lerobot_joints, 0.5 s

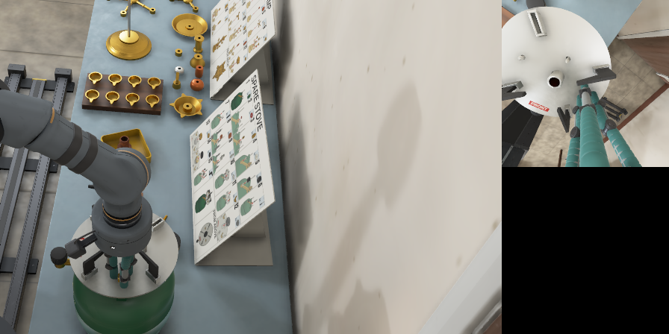R joints 54 -55 25 105 -16 58 -92, 506 -122 274, 0 0 -100, 98 -22 0, 16. Torso joints 831. Camera 568 -783 1391, 13 64 -76, 99 -3 15
{"j1.pos": 54.2, "j2.pos": -55.1, "j3.pos": 25.3, "j4.pos": 105.1, "j5.pos": -15.6, "j6.pos": 58.1, "j7.pos": -91.9, "grip.pos": 12, "t1.pos": 830.8}

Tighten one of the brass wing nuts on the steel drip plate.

{"j1.pos": 53.6, "j2.pos": -54.0, "j3.pos": 24.6, "j4.pos": 106.7, "j5.pos": -14.7, "j6.pos": 56.1, "j7.pos": -26.3, "grip.pos": 7, "t1.pos": 833.0}
